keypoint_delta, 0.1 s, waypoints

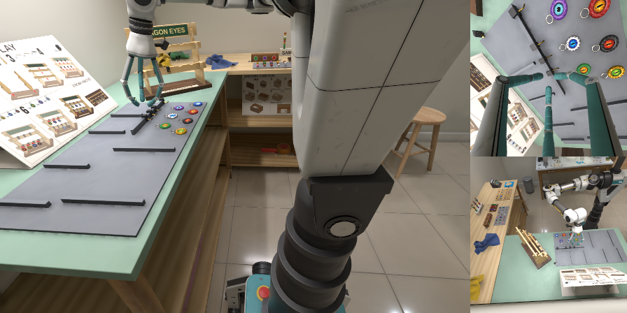R -311 244 677, -27 96 2, 40 13 -91, 28, tips 0 -20 199, 17 10 199, -18 10 199. Base. Camera 1143, -3 58 82, 100 5 0

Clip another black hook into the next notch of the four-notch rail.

R495518501t500501500i500499500m499499500 B500500500
